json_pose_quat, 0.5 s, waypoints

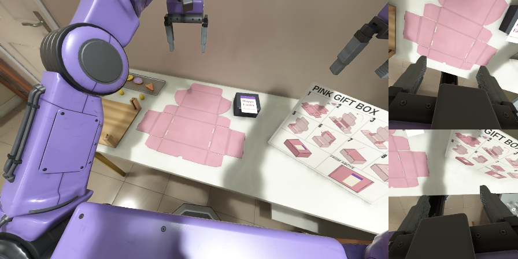R 472 -341 415, 0 0 -100, 0 -100 0, 94. L 604 91 373, -5 -1 -100, 2 -100 1, 94. Base. Head 7 56. Camera 120 8 618, 55 7 -83, 12 -99 0
{"right": {"position": [0.472, -0.341, 0.415], "rotation": [0.001, -1.000, 0.000, -0.001], "gripper": 0.094}, "left": {"position": [0.604, 0.091, 0.373], "rotation": [0.006, 1.000, 0.012, -0.024], "gripper": 0.094}, "base": [0.000, 0.000, 0.000], "head": [0.125, 0.984]}

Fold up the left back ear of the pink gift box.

{"right": {"rotation": [0.000, -1.000, 0.000, 0.000]}, "left": {"position": [0.643, 0.198, 0.189], "rotation": [0.007, 0.999, -0.015, -0.047]}}
